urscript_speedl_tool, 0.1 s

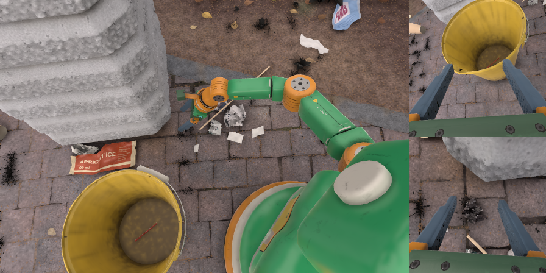R -105 753 369, -55 83 4, 7 0 100, 68. L -165 481 -163, -28 63 72, 95 29 12, 80. Camera 846, -3 93 37, 100 4 0

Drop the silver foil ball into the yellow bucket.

speedl(in_tool([-0.015, -0.004, 0.010, 0.18, -0.02, -0.54]), a=5) # right
rq_move(45) # right
speedl(in_tool([0.000, 0.000, 0.000, 0.00, 0.00, 0.00]), a=5) # left
rq_move(0) # left
